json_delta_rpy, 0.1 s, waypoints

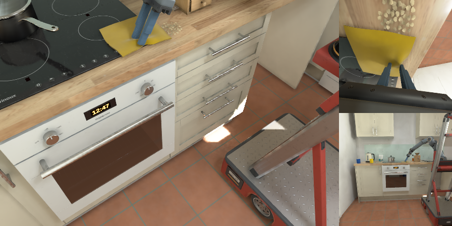R 518 566 935, 3 51 -86, -100 4 -1, 30. Camera -189 947 1515, 52 -37 -77, -59 -81 -1

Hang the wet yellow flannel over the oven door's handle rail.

{"arm": {"position": {"x": 2.2, "y": -0.7, "z": -6.1}, "rotation": {"roll": -0.6, "pitch": 0.0, "yaw": 0.0}, "grip": 0.16}}
